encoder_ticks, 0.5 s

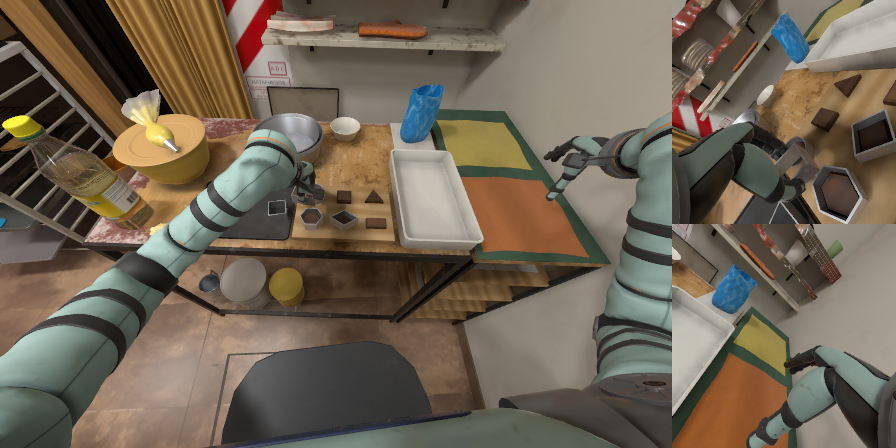R joints 18 50 32 129 89 -139 84, 420 -467 193, 15 -8 -99, 87 -46 17, 81, tips 13 -10 103, 18 89 104, 3 90 105. L joints 57 22 -37 107 67 -117 80, 512 16 87, 0 1 -100, -94 34 0, 30, tips 13 -18 104, 17 -60 105, 4 -61 105. Torso joints 226. Base. Camera 146 -10 497, 55 -7 -83, -11 -99 1
2256,2621,2408,3517,3058,462,3004,81,13,-10,103,18,89,104,3,90,105,2693,2301,1623,3270,2809,717,2962,30,13,-18,104,17,-60,105,4,-61,105,226,0,0,2048

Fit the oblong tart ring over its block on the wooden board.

2256,2620,2407,3518,3057,462,3004,81,13,-10,103,18,89,104,3,90,105,2827,2151,1461,3165,2811,629,3264,15,13,-30,102,17,-53,104,3,-56,104,226,0,0,2048
